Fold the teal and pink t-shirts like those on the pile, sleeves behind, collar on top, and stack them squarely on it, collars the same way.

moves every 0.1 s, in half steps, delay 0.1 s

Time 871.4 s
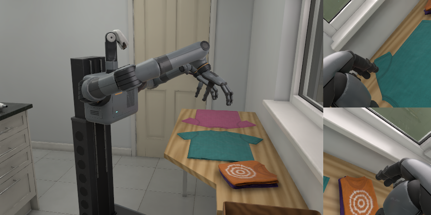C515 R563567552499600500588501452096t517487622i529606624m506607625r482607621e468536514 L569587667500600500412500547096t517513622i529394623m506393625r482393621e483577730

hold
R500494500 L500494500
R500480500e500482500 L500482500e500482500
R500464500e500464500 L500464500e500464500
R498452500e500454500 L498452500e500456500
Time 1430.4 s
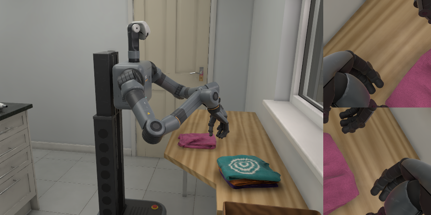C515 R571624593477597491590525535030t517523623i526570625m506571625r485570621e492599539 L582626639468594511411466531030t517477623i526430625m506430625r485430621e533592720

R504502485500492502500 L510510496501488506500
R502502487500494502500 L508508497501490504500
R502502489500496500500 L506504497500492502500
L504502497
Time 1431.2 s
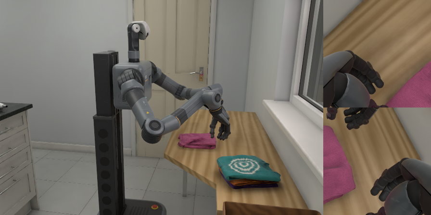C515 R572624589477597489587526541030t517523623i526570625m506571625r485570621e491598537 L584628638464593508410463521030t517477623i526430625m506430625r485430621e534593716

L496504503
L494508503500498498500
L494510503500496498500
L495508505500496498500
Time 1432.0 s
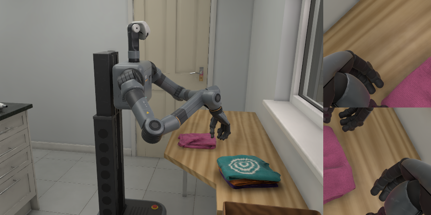C515 R572624589477597489588526541030t517523623i526570625m506571625r485570621e491598537 L582631639465593507408464518030t517477623i526430625m506430625r485430621e532595718

L496510503
L498510502
L498512500500498498500
L498512500
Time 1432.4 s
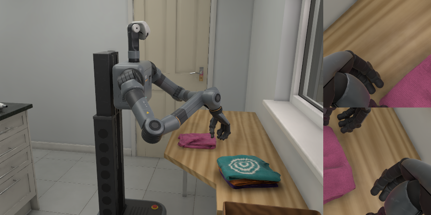C515 R572624589477597489588526541030t517523623i526570625m506571625r485570621e491598537 L582633639466594506408465517030t517477623i526430625m506430625r485430621e531595719

L498512500500500500500
L498510500
L498510500
L500510500
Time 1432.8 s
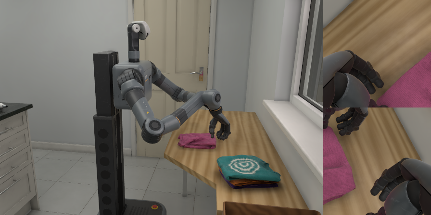C515 R572624589477597489588526541030t517523623i526570625m506571625r485570621e491598537 L581636639466594506408466517030t517477623i526430625m506430625r485430621e530596719

L500512500
L500512500
L500512500
L498510500
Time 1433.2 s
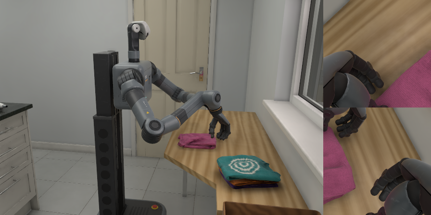C515 R572624589477597489588526541030t517523623i526570625m506571625r485570621e491598537 L582638640466594506408466517030t517477623i526430625m506430625r485430621e529597719

L498506500
hold
L500502500
hold
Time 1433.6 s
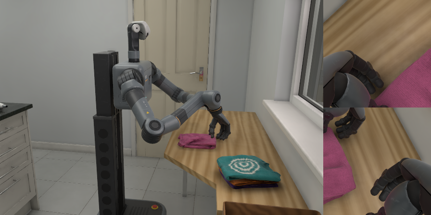C515 R572624589477597489588526541030t517523623i526570625m506571625r485570621e491598537 L581639640466594506408466517030t517477623i526430625m506430625r485430621e529598719

L500500500
hold
L498502500
L498504500
L498504500
L498504500
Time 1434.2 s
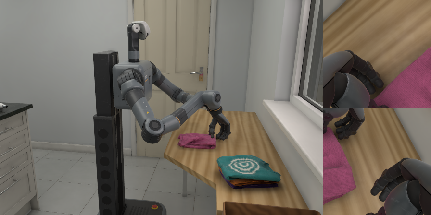C515 R572624589477597489588526541030t517523623i526570625m506571625r485570621e491598537 L581640640466594506408466517030t517476623i526430625m506430625r485430621e528598719

L498504500
L498504500
L498504500
L498504500
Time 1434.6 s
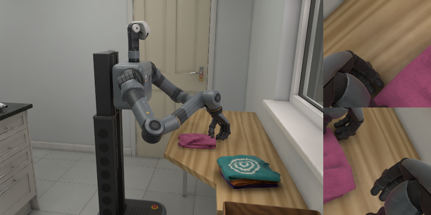C515 R572624589477597489588526541030t517523623i526570625m506571625r485570621e491598537 L581641640466594506408466517030t517476623i526430625m506430625r485430621e528598719

hold
L500502500
L500504500
L498504500
Li500499500
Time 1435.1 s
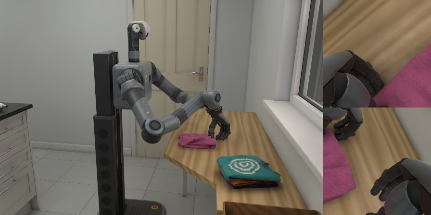C515 R572624589477597489588526541030t517523623i526570625m506571625r485570621e491598537 L581642640467594506407466517029t517477623i526431625m506430625r485430621e528598719

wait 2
Lt500498500i500501500m500501500r500504500
L496504501t501490498i500505499m500503499r501506500
L494504503t502480495i499510498m500506498
L494504503t503469489i499517495m500510497r500504500
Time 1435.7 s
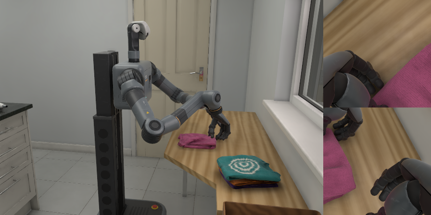C515 R572624589477597489588526541030t517523623i526570625m506571625r485570621e491598537 L580642640467594506407466517026t517474623i525432624m506431625r486433621e528599719

L494502501t504467485i498520493m500511496r500503500
L494502501i499517494m500510497r500504500
L494502501t504476487m500509497r500504500
L494504501t504475487i499518493m500510497
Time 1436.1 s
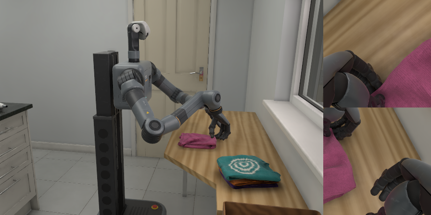C515 R572624589477597489588526541030t517523623i526570625m506571625r485570621e491598537 L579642640467594506407466517003t518459619i525439623m506438623r486438621e527599720

L494504501t504474487i498519493m500511497r500503500
L494502501t504474486i498520492r500503500
L494502501t504473486i498521492m500511496r500503500
L494504503t504472485i498522491m500512495r500503500
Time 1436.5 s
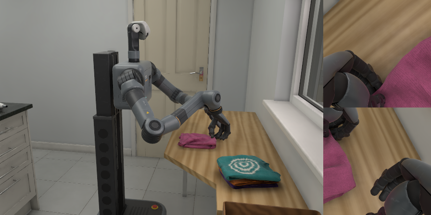C515 R572624589477597489588526541030t517523623i526570625m506571625r485570621e491598537 L578643640467594506407466517002t518458620i525440624m506439624r486442621e527599720

L494504503
L494504501t504471484m500513495r500502500
hold
Li498522490
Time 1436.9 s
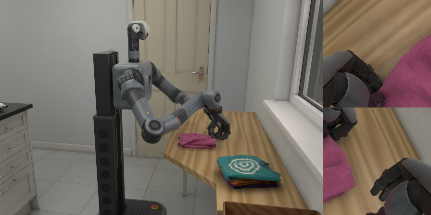C515 R572624589477597489588526541030t517523623i526570625m506571625r485570621e491598537 L577643640467594506407466517002t518459620i525440624m506439624r487445621e526599721

L498502500t504470484r500501500
hold
L498504500
Li498523490
Lm500513494
hold
Lr500501500
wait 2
R500500502500502500500 L498500500500504498500
L498498500499508494500
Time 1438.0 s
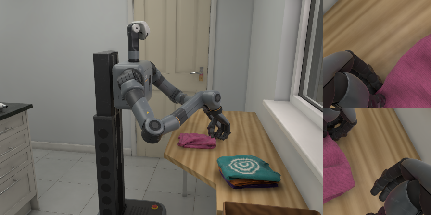C515 R572624589477597489588526541030t517523623i526570625m506571625r485570621e491598537 L577643640467594506407466517002t518459621i525440624m506440625r487447621e526599721

R501502504498502502500 L498496500499508492500
R503502504498504502500 L498494500498510490500t504469483m500513494
R503502506498504502500 L500494502496512490500
R503502508500504502500 L500494502496512490500
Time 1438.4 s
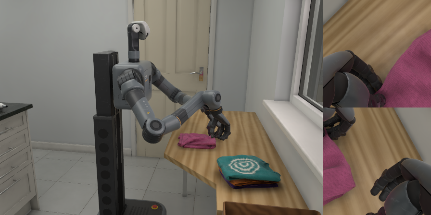C515 R572625590475596489588527538030t517523623i526570625m506571625r485570621e492598538 L577641640473596507407472524002t518458621i525440624m506440624r487447621e525599723

R503504508500506500500 L500494500496512490500m500513494
R503504508498506500500 L500492500496512490500i498524489
R504504510498506502500 L500494502496514490500
R504504511498506502500 L500494500496516490500
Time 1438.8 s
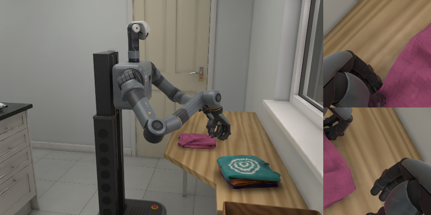C515 R573625592474596489589528534030t517523623i526570625m506571625r485570621e493599539 L577640640481598507408480533001t518458621i525440625m506440624r487447621e524598726

R504506513500508502500 L500494502494520491500
R505508515500508502500 L500496502494522489500
R506510521499510504500 L498496502492524487500
R506512525499512504500 L498496502492524489500
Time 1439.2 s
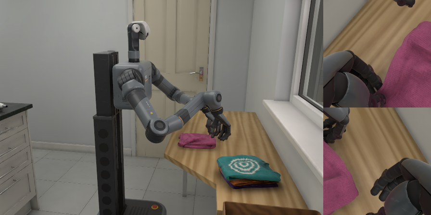C515 R574627595471595491591530529030t517523623i526570625m506571625r485570621e495599541 L578639641490599506413488548001t519458621i525440625m506440624r487447621e522597730

R507514527498512502500 L501496504494520491500m500513494
R509516527498512502500 L500496502495516493500
R508518525500512502500 L500498500495512497500
R506518521500512502500 L500500500498506498500
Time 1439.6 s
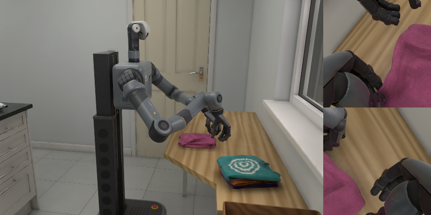C515 R575630601468594492592533520030t517523623i526570625m506571625r485570621e499601546 L578638641497600503420496560001t519458621i525440625m506440624r487447621e519596735

R503518516500510502500
R502516510500506502500
R501508506
R500502502
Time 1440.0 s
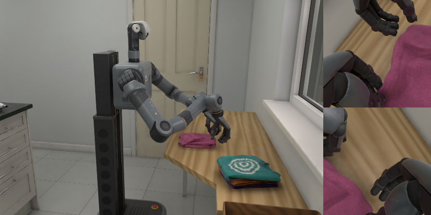C515 R576634604466594495593535514030t517523623i526570625m506571625r485570621e500602549 L578638641497600502421496562001t519458621i525440625m506440624r487447621e519595736

hold
hold
R500502500500502500500
R500506500500504500500
R500510500500506500500
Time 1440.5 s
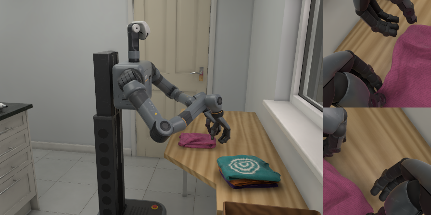C515 R576634604466594495593534513030t517523623i526570625m506571625r485570621e500602549 L578639641497600502421496561001t519458621i525440625m506440624r487447621e519595736

R498510500500506500500
R498510498500506500500
R500512498500508500500
R500512500500508498500
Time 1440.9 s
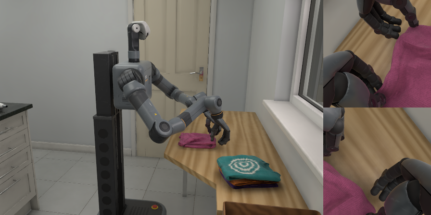C515 R576637604466594497593535509030t517523623i526570625m506571625r485570621e499603550 L578639641497600502421496561001t519458621i525440625m506440624r487447621e519595736

R498510500500506498500
R498510500500506500500
R500510500500506500500
R500512500500506500500
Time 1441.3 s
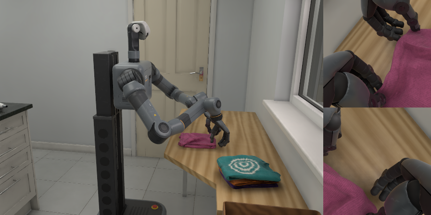C515 R576639604466594498594534504030t517523623i526570625m506571625r485570621e498604550 L578638641497600502421496561001t519458621i525440625m506440624r487447621e519595736

R500512500500506500500
R498510498500506500500
R498506498500504500500
R500502500500502500500
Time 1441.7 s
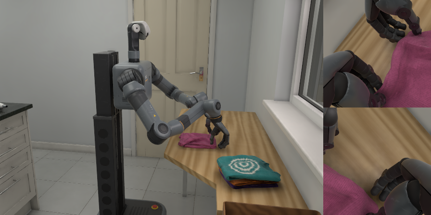C515 R576641604466594500594534500030t517523623i526570625m506571625r485570621e497605551 L578639641497600502421496561001t519458621i525440625m506440624r487447621e519595736

hold
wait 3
R498502500
R498504500
R498504500
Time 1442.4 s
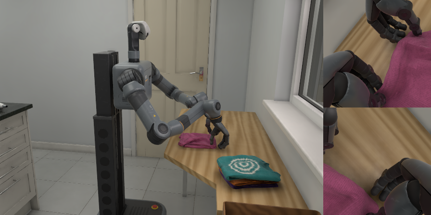C515 R575642604466594500594534499030t517523623i526570625m506571625r485570621e497606551 L578639641497600502421496561001t519458621i525440625m506440624r487447621e519595736

R498504500
R498504500
R498504500
R498504500
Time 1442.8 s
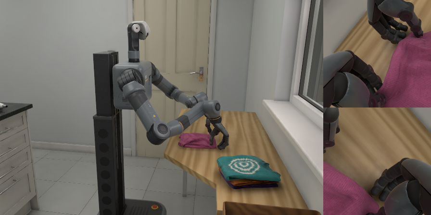C515 R575643604466594500594534499030t517523623i526570625m506571625r485570621e497606551 L578639641497600502421496561001t519458621i525440625m506440624r487447621e519595736

R498506500
hold
R498506498i500501500
hold
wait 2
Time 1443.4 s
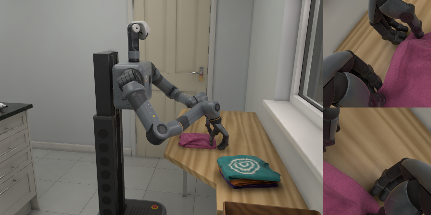C515 R575643604467594500594533499030t517523623i526569624m506571625r485570621e496606551 L578639641497600502421496561001t519458621i525440625m506440624r487447621e519595736

hold
Ri500502501
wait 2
Rt500501500i500501500m500499500r500497500
R496504499t501509498i500495499m500497499r501494500
R494504499t502518496i499490498m500494499
R494504499t503529490i499484495m500491497
R494502501t504534484i498480492m500489496r500497500
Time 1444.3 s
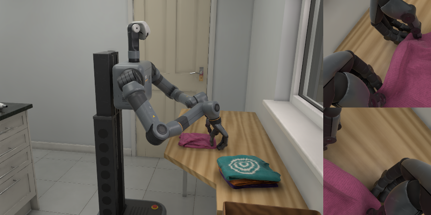C515 R574644604466594500594534499014t518534621i525563623m506567624r486565621e496606551 L578639641497600502421496561001t519458621i525440625m506440624r487447621e519595736

Rt503526487i499484494m500490497r500496500
R496502501i499484494
R494502499t504522489i499483494m500493498r500497500
R494502499t504523488i498481493m500492497r500497500
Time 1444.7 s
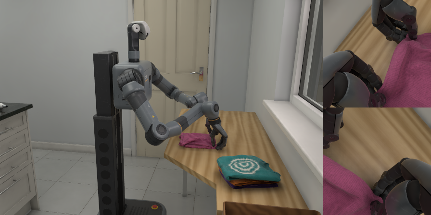C515 R573644604466594500594534499000t518544618i525560623m506561623r486561621e495607551 L578638641497600502421496561001t519458621i525440625m506440624r487447621e519595736

R494502499t504524488i498480492m500491497r500496500
R494504501t504524487m500490497
R496504501t504525487i498479492r500497500
R496504499i498478491m500489496
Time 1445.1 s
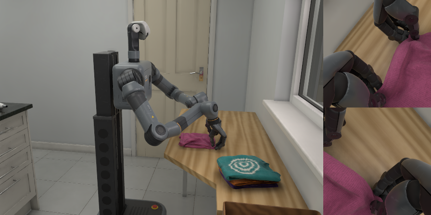C515 R572644604466594500594534499000t518544619i525560624m506560623r487557621e494607550 L578638641497600502421496561001t519458621i525440625m506440624r487447621e519595736

R494504499t504526486r500498500
R494504499t504527485i498478490m500489495r500498500
Rm500489495
Ri498477490
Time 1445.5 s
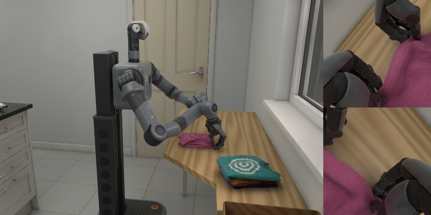C515 R571644604466594500594534499000t518544620i525560624m506560624r487555621e494607550 L578638641497600502421496561001t519458621i525440625m506440624r487447621e519595736

hold
hold
Rm500488495
Rr500499500
Rt504528485
hold
Ri498477490
Ri498476489
R498506500t505528484m500487494r500499500
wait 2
R498502500500498498500t504529484 L500498500500500502500
R496498501501496494500 L502498500503498504500
R496494499500494490500 L502496500503496504500
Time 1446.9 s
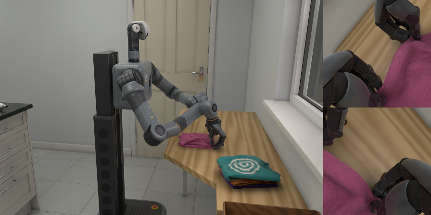C515 R571644604467594500594533500000t518544620i525560625m506559624r487552621e494607550 L578638641497600503421496561001t519458621i525440625m506440624r487447621e519595736

R498492498500494488500i498475489 L500496498503496506500
R498490500500494488500 L500494498503498504500
R498488498500494490500 L502492500503498504500
R498488498501494492500 L500492500503496504500
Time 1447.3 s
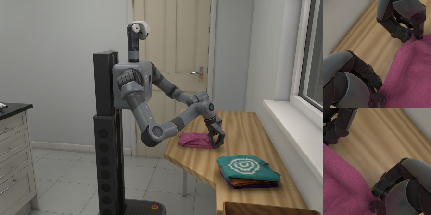C515 R571642604475597499597525504000t518544620i525560625m506559624r487552621e490607547 L578637641493600505420492559001t519458621i525440625m506440624r487447621e521595734

R500488500501496492500 L500494500m500513494
R500488500501496492500 L500492500502498502500
R498488500501496494500 L500492502
R498488500501498494500 L500492502
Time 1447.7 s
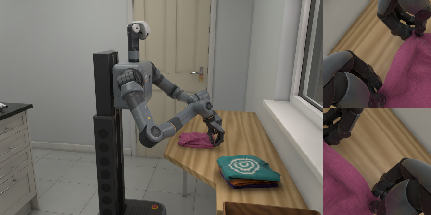C515 R571640604481598498598519508000t518544620i525560625m506559624r487552621e488607546 L578636641491599506419489557001t519458621i525440625m506441624r487447621e522594733

R500488500501498494500 L500492500500498502500
R500488500 L500492500
R498488498499498496500 L500492500
R498488498499500496500 L500492500
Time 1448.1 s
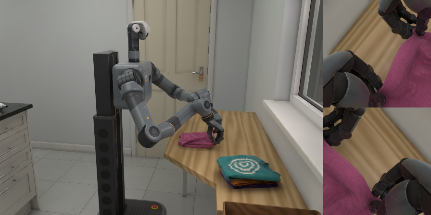C515 R571637604485599499598515510000t518544620i525560625m506559624r487552621e487607545 L578634641490599506418488556001t519458621i525440625m506441624r487447621e523594733

R500490500501500496500 L500490500
R500490500 L500490502
R498488498499500496500 L500490502
R498488498 L500490500
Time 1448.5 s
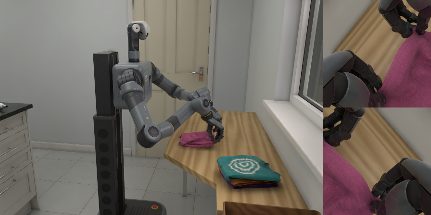C515 R571635604488599499599512510000t518544620i525560625m506559624r487552621e486607544 L578632641490599506418488556001t519458621i525440625m506441624r487447621e523593733

R500490500500500498500 L500490500
R500488500 L500490500
R500488500502500498500 L500490500
R500488500501500496500 L500490500500500498500
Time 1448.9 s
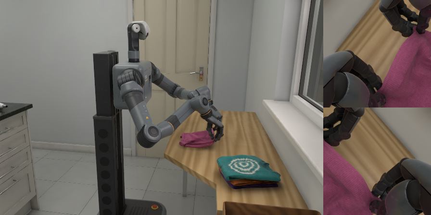C515 R571632603490599499599510510000t518544620i525560625m506559624r487552621e486606543 L578630641490599506418488556001t519458621i525440625m506441624r487447621e524592733

R498488498 L500490500
R498488498500500498500m500487494 L498488500
R498488500 L500488500
R500488500500500498500 L500490502
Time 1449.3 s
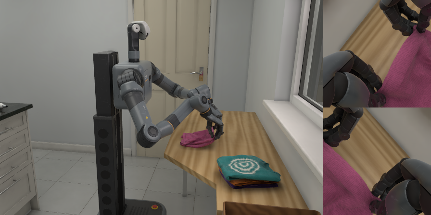C515 R571630603492600499599508510000t518544620i525560625m506559625r487552621e486606543 L578628641491599506418489556001t519458621i525440625m506441624r487447621e524592734

R500490500r500499500 L500490502500500498500
R498490500500500498500 L498488500
R498488500 L498488500
R500488498 L500488500498500498500
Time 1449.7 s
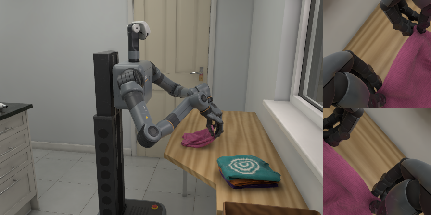C515 R571627603494600499599507510000t518544620i525560625m506559625r487552621e486606543 L578625641492599506418490556001t519458621i525440625m506441624r487447621e525591734

R500488500502500498500 L500488500
R500488500 L498490502
R498488500 L498488502500500498500
R498490500 L500488500
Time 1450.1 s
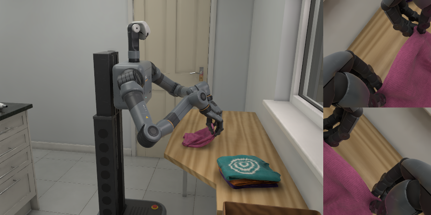C515 R571625603495600500599505510000t518544620i525560625m506559625r487551621e486606542 L578623641492600505418491556001t519458621i525440625m506441624r487447621e525591734

R500490500500500498500 L500488500
R500490498 L498488500498500498500e503490506
R498488498 L498488500
R498488500 L498488500
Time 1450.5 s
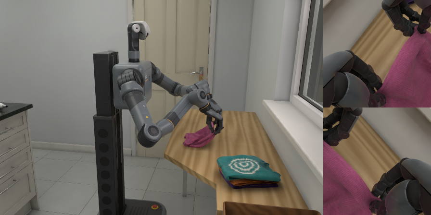C515 R571623603496600500599504510000t518544620i525560625m506559625r487551621e487605542 L578620642494600504417492556001t519458621i525440625m506441624r487447621e525590735

R500490500 L500488502500500498500
R500490500 L500490500
R500488500 L500490500498500498500
R500488500 L500488500
